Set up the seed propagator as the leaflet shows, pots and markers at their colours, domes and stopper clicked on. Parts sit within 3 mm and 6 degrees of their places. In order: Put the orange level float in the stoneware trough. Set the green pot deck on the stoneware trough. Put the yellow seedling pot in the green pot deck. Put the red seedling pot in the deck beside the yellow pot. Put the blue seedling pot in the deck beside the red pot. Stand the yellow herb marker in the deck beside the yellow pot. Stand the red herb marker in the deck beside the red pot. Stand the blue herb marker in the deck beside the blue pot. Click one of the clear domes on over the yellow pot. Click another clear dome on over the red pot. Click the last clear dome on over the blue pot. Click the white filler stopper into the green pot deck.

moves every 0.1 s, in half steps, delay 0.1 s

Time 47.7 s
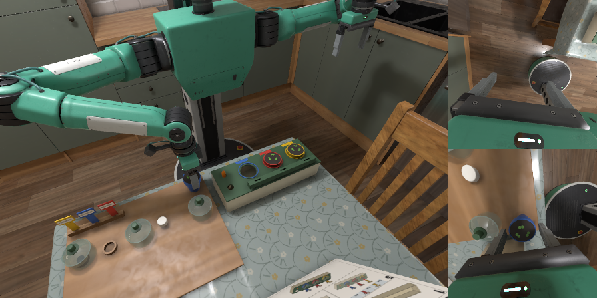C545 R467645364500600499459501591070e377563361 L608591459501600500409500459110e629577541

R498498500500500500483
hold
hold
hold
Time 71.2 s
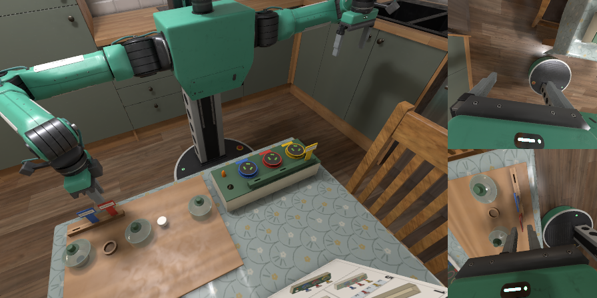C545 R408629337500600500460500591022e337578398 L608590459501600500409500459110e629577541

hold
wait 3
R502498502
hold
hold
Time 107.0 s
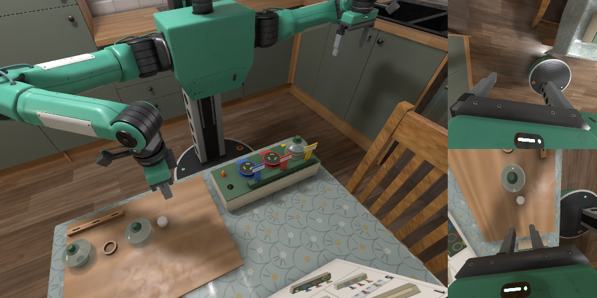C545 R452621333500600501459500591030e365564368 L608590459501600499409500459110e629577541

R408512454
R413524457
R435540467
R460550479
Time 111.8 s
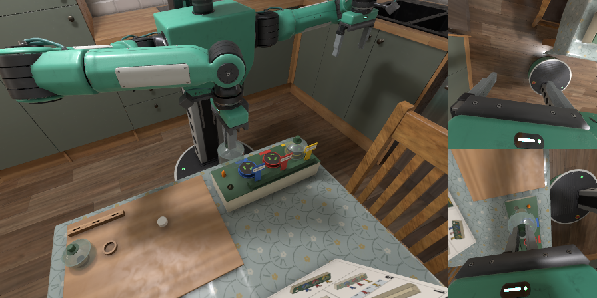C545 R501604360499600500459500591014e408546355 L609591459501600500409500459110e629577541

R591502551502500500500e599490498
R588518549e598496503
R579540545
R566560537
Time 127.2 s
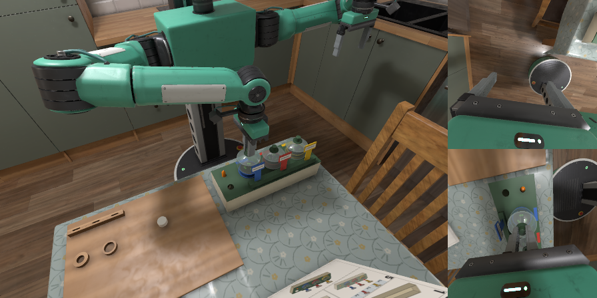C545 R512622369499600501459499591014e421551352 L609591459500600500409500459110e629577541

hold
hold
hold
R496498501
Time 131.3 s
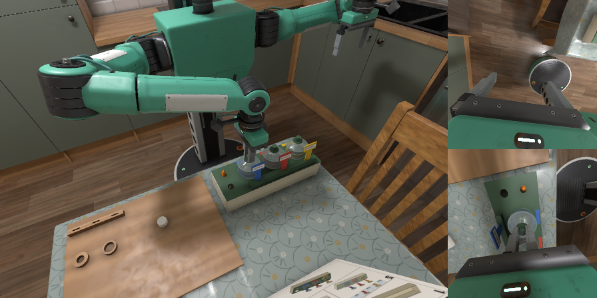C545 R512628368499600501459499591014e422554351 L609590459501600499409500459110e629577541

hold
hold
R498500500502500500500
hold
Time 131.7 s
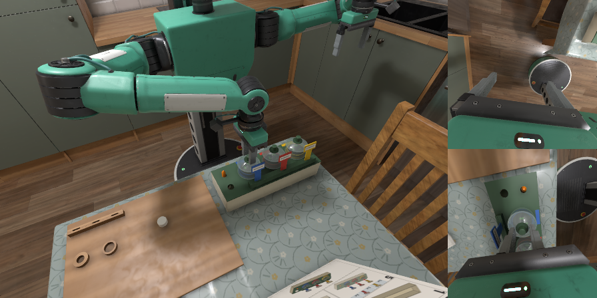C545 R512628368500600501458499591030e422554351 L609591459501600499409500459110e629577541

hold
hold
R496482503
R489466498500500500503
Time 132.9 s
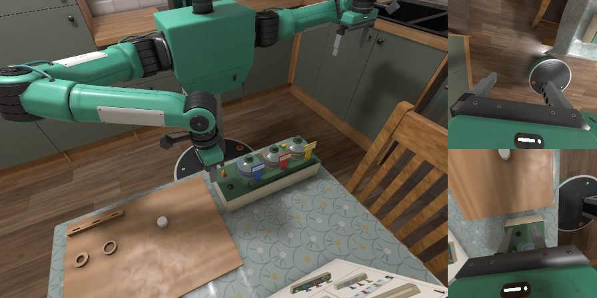C545 R482627351500600501458499591036e391557356 L609591459500600499409500459110e629577541

R403524448e423520532
R403524448e427526534
R404528450e430524537
R408532452500500500504
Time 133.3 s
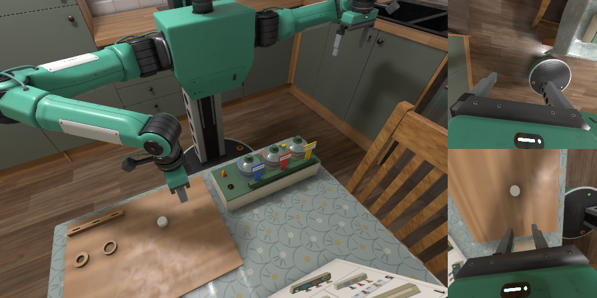C545 R459634338500600500458500591040e370564365 L608591459501600500409500459110e629577541

R423540459
R444548472
R471540485
R491526497
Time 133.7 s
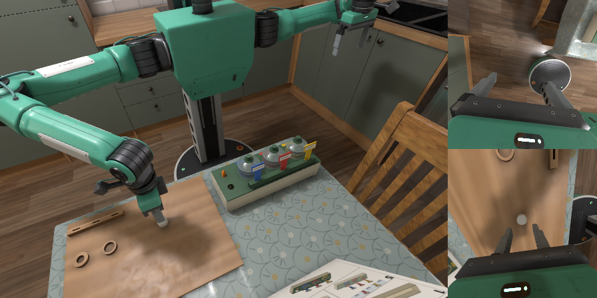C545 R447642331501600501458500591044e363569369 L608590459501600499409500459110e629577540

R500514502
R500506502
hold
hold
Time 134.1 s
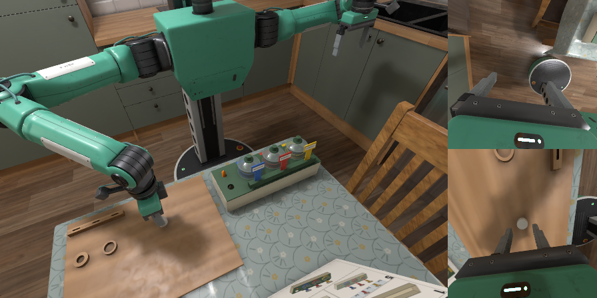C545 R447645331500600500458500591044e363570369 L608590459501600500409500459110e629577540

hold
hold
R500500502
hold
R501498504
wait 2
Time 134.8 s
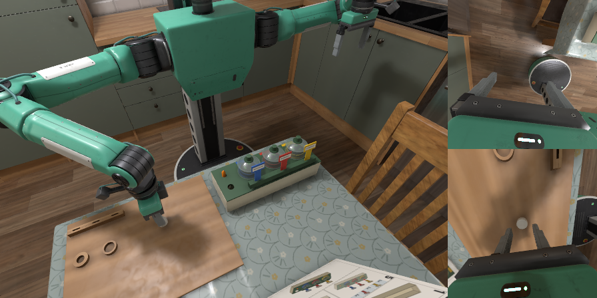C545 R447645331500600500458500591044e363570369 L608591459501600500409500459110e629577540

hold
R498508500
R498518500
R498530500
R500534500
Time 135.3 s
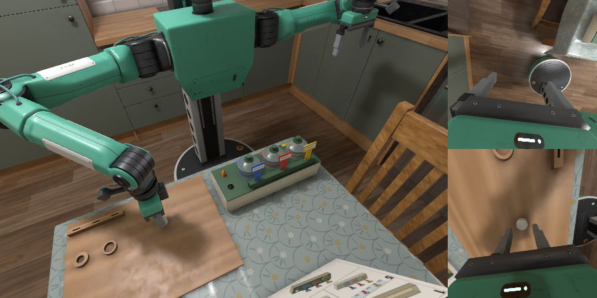C545 R447647331500600500458500591044e363571369 L608591459501600500409500459110e629577540

R498528502
R498518502498500500497
R498510502
hold
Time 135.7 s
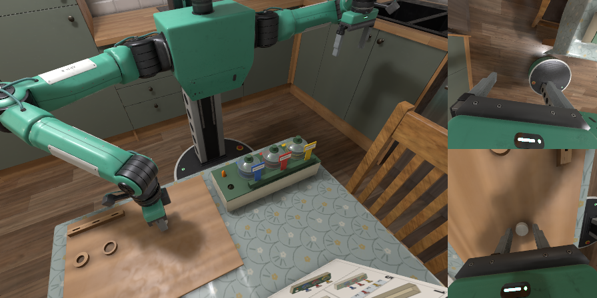C545 R447654331500600500458500591041e364573368 L608590459501600500409500459110e629577540

R498500500
R498500500500500500460
hold
hold
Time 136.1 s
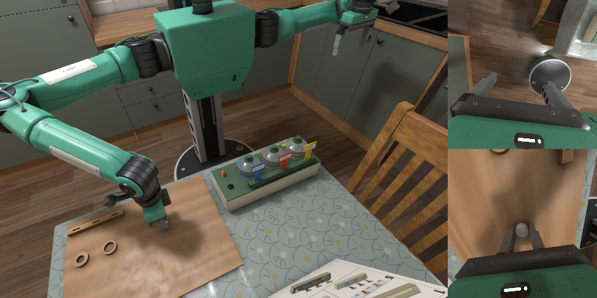C545 R447654331500600500458500591026e364573368 L608591459501600500409500459110e629577540

hold
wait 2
R500484500e500490500
R502466502e504480499
R518444509e508478497
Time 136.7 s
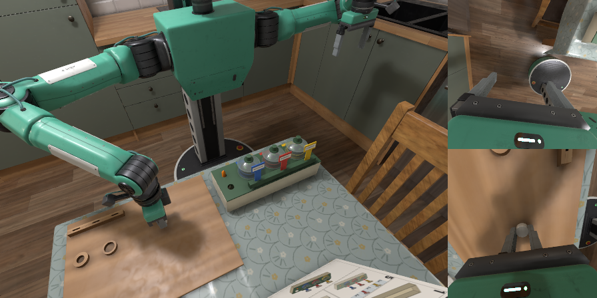C545 R447652331500600500458500591025e364572368 L608590459501600500409500459110e629577541

R538430518e520478488
R560434528e538476477
R577448535e555474468
R588462537e567474464
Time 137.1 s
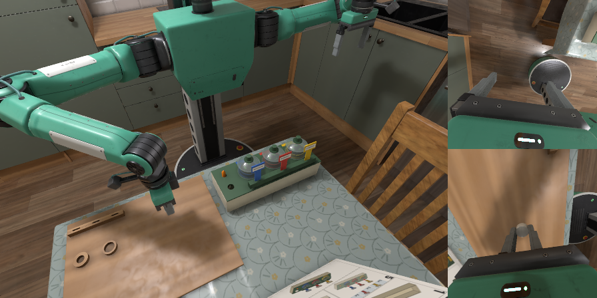C545 R459638336500600500458500591025e371566364 L608591459501600500409500459110e629577541

R593468540502500500500e576476462
R593474542e579476465
R593474540
R593476540
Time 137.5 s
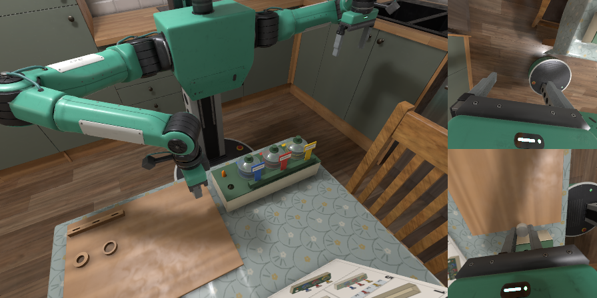C545 R477633344499600501458499591025e383561358 L608591459501600500409500459110e629577541

R590482538
R577502533
R558518526e562498485
R531524515
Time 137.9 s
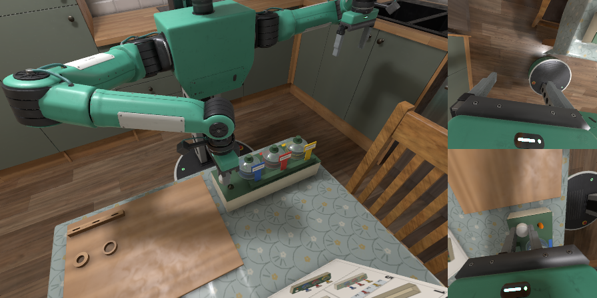C545 R495631352499600501458499591025e401559353 L609591459501600499409500459110e629577540

R507522505
R496514501
hold
R498498500
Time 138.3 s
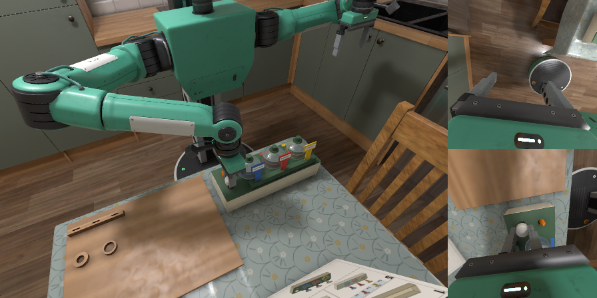C545 R497635353500600501458499591025e406560351 L608591459501600500409500459110e629577541

hold
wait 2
R496498501
R496498499
hold
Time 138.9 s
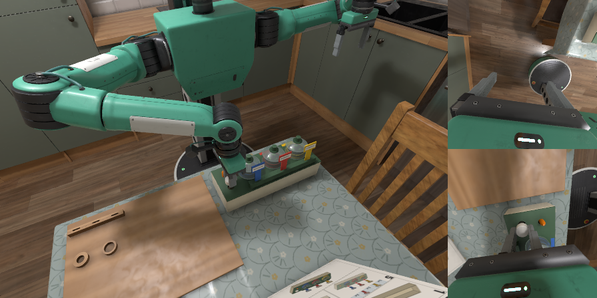C545 R497635353500600501458499591025e406560351 L609591459501600499409500459110e629577541

hold
hold
R500504502
R500506502
R500508500
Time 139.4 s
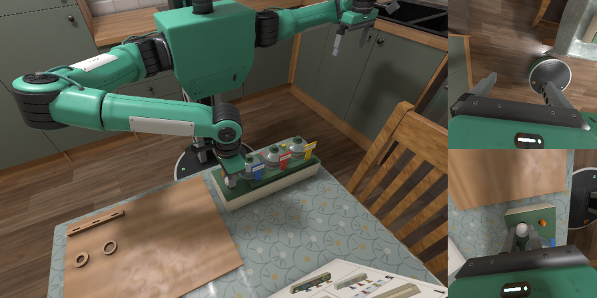C545 R497636353500600501458499591025e406560351 L609591459501600499409500459110e629577541

R500508500
hold
hold
hold
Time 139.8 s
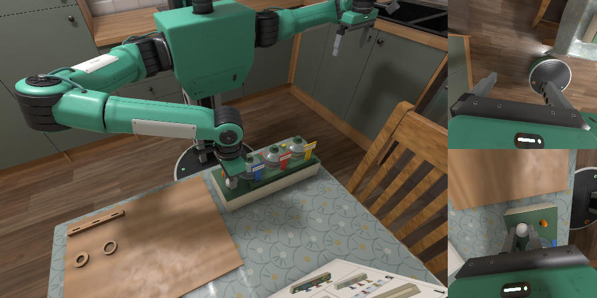C545 R498637353500600501458499591025e406561351 L609591459501600500409500459110e629577541

R496500501
hold
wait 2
R500500502
R500504502
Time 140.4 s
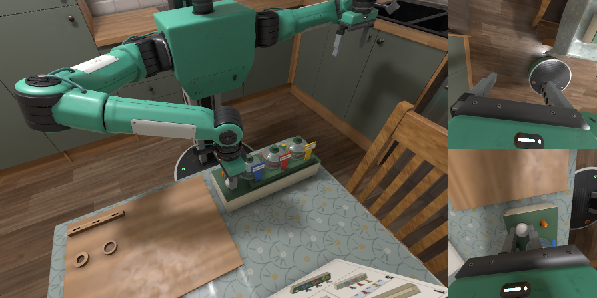C545 R498638353500600501458499591025e406561351 L609591459501600499409500459110e629577541

R498508502
R498512500
R498514500
R498514500
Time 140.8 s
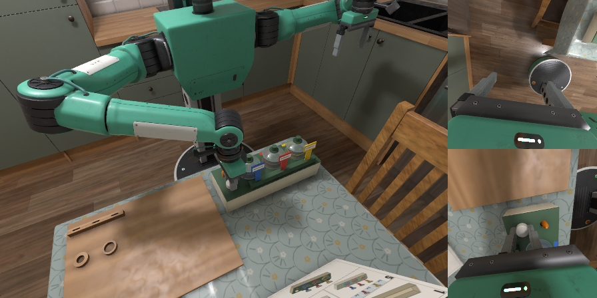C545 R498640353500600501458499591025e407562351 L609591459501600499409500459110e629577541

R496514503
R496514503
R496520501
R496524501
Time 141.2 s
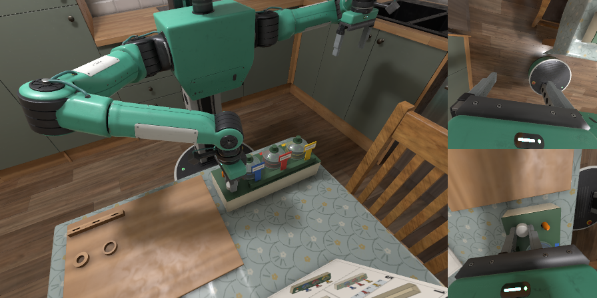C545 R498642353500600500458500591025e407563350 L608590459501600499409500459110e629577541

hold
hold
R498514500
R496504501
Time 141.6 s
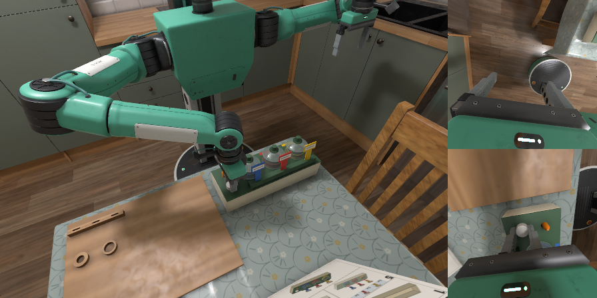C545 R498642353500600500458500591025e407563350 L608591459501600499409500459110e629577540

R496500501
R496496501
hold
R496494503
hold
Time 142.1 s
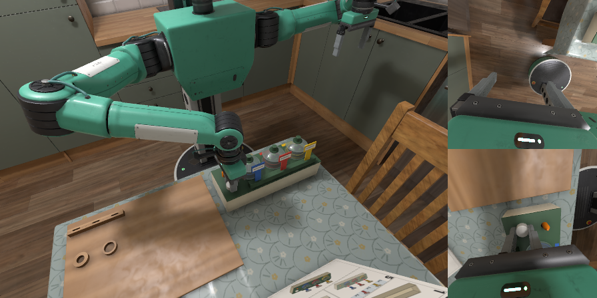C545 R498642353500600500458500591025e407563350 L609591459500600499409500459110e629577541

hold
hold
R498498500
R496500501502500500513
hold
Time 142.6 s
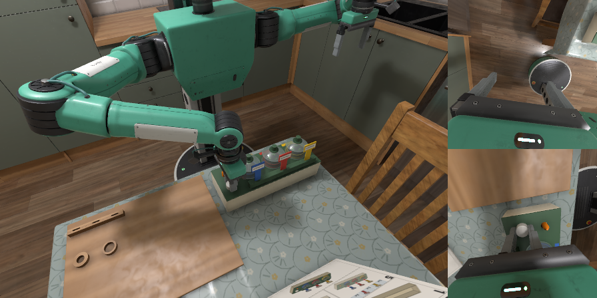C545 R498641353500600500458500591025e407563350 L609591459501600499409500459110e629577541

hold
hold
hold
hold
R498486500
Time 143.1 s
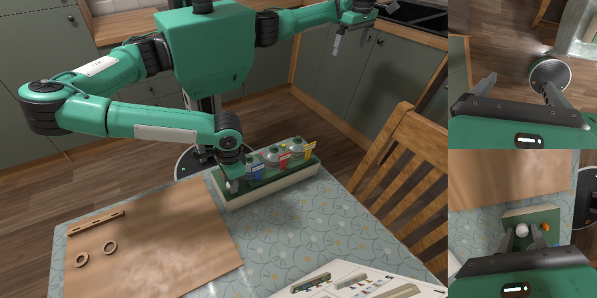C545 R498641353500600501458499591038e406563350 L609591459501600499409500459110e629577541

R498470500500500500507
R498446502
R498426502500500500512e496460509
R498410502
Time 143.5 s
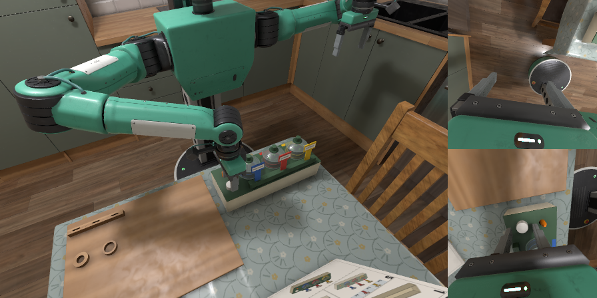C545 R498635353500600501458499591045e406561351 L609591459501600500409500459110e629577541

R499404504500500500507
R493408516
R483416531500500500506
R474436556
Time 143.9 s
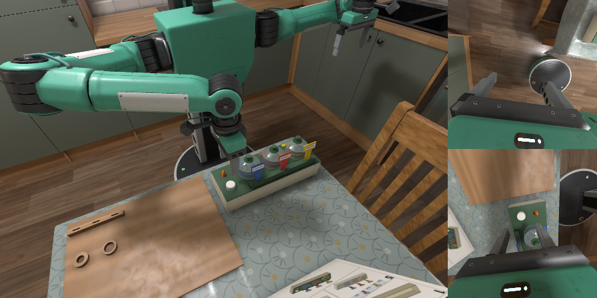C545 R497616354500600501458499591058e404551354 L609591459501600500409500459110e629577541

R466456571500500500504e473470517
R466474569
R472482558
R481490540
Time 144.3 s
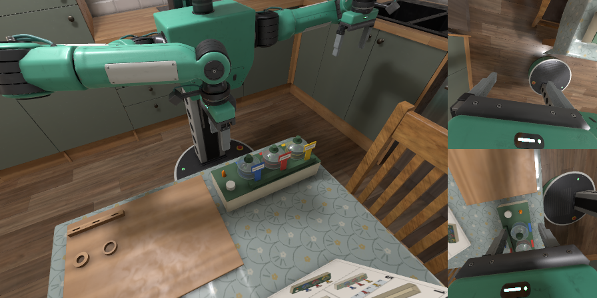C545 R491605367500600500458499591068e398545357 L608591459501600499409500459110e629577541

R488494525
R492498514
hold
hold
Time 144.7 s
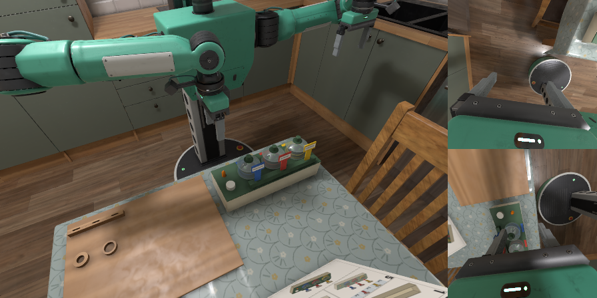C545 R488604373500600501458499591068e396544358 L609591459500600500409500459110e629577541

hold
hold
hold
hold
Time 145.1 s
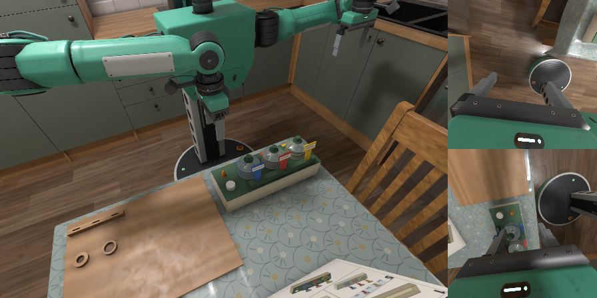C545 R488604373499600501458499591068e396544358 L609591459501600500409500459110e629577541

hold
hold
hold
hold
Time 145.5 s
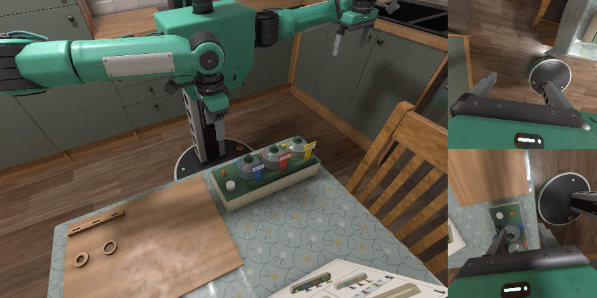C545 R488604373499600501458499591068e396544358 L609591459501600499409500459110e629577541

done
